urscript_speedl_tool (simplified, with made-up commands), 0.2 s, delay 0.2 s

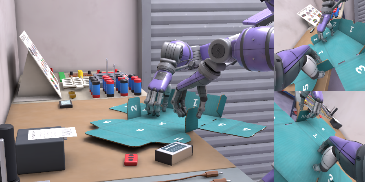R 78 360 1357, -6 100 2, -47 -1 -88, 46, tips 16 16 124, 21 77 125, 4 77 125, -12 78 122. L 161 317 1165, 0 100 0, 83 0 -56, 31, tips 15 -24 124, 21 -70 125, 4 -70 125, -13 -70 122. Base. Camera 1197, 0 21 98, 100 1 0

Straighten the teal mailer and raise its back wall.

right: speedl(in_tool([0.049, -0.075, -0.027, -0.26, 0.19, -0.41]), a=5)
right: rq_move(123)
right: set_thumb([0.000, 0.000, 0.000])
right: set_index([0.000, -0.008, -0.003])
right: set_middle([0.000, 0.000, 0.000])
right: set_ring([0.000, 0.000, 0.000])
left: speedl(in_tool([-0.002, -0.003, 0.002, 0.00, 0.00, 0.00]), a=5)
left: rq_move(207)
left: set_thumb([0.000, -0.015, 0.000])
left: set_index([0.000, 0.016, 0.000])
left: set_middle([0.000, 0.016, 0.000])
left: set_ring([0.000, 0.017, 0.000])
set_base([0.000, 0.000, 0.00])
